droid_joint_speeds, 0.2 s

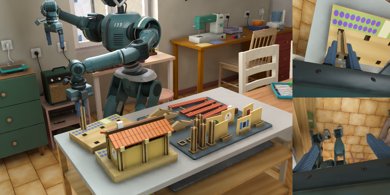R joints 129 57 -103 120 -62 97 -118, 350 -225 355, 0 0 -100, 0 -100 0, 110. L joints 86 34 -93 60 -90 84 -71, 594 265 146, 0 -1 -100, -99 14 0, 19. Torso joints 409. Base. Camera 1359 1296 718, -71 -60 -38, -63 77 -4

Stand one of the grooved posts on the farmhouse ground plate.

[0.00, 0.00, 0.00, 0.01, 0.00, 0.00, 0.00, 0.00, -0.10, -0.04, -0.04, -0.05, -0.06, -0.10, -0.01, 1.00, 0.000, 0.000, 0.000, 0.00]
